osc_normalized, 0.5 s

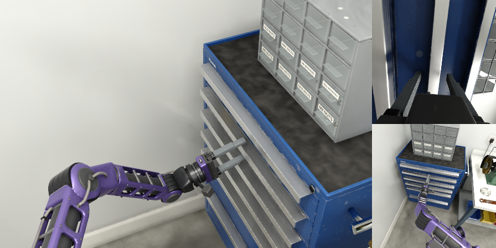R 770 -140 65, 68 -69 25, -18 18 97, 56. Camera -192 -399 1060, 68 31 -67, 38 -92 -3

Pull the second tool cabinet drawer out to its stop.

[-0.001, 0.006, -0.002, 0.000, 0.000, 0.000, 1.00]
